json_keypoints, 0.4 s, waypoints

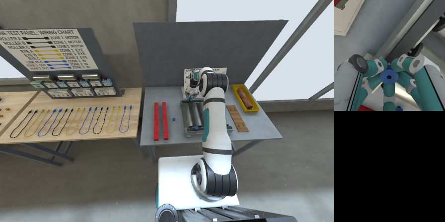R 731 -79 116, 0 -1 -100, -95 30 0, 20, tips 0 -19 147, 17 -6 147, 11 15 147, -11 14 147, -18 -5 147. Base. Camera 18 182 886, 60 -3 -80, -6 -100 0
{"arm": {"points": [730.7, -78.3, 235.7, 750.1, -85.1, 115.8, 711.6, -72.9, 115.6], "thumb": [0.0, -18.6, 147.0], "index": [17.4, -6.0, 146.5], "middle": [10.5, 14.7, 147.1], "ring": [-10.8, 14.3, 146.6], "little": [-17.9, -5.3, 146.7]}, "base": [0.0, 0.0, 0.000]}

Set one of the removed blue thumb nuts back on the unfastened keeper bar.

{"arm": {"points": [730.4, -77.9, 227.3, 742.8, -82.5, 107.4, 718.4, -74.7, 107.3], "thumb": [0.0, -4.1, 139.5], "index": [0.3, 0.7, 135.7], "middle": [-0.6, -2.5, 135.3], "ring": [0.7, -1.2, 135.4], "little": [1.0, -1.0, 135.7]}, "base": [0.1, 0.0, 0.000]}
